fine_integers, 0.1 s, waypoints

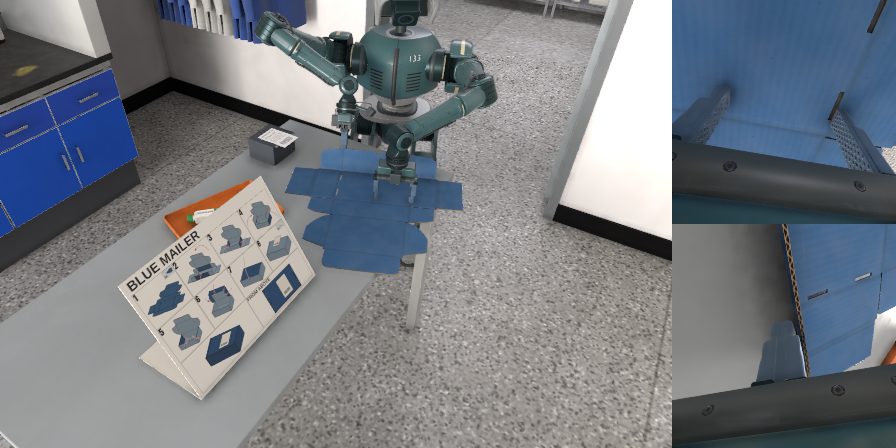R 387 -133 57, 45 1 -89, 89 5 45, 0. L 552 58 15, 1 0 -100, -2 100 0, 100. Base. Camera 1785 124 964, -74 -15 -66, -20 98 0
38750,-13260,5684,19077,20176,4631,0,55161,5760,1484,-308,31312,4,9959,0,0,0

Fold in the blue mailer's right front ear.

39731,-18162,4684,17412,21596,3954,39,54927,5912,-114,-161,31473,79,10022,-39,20,0
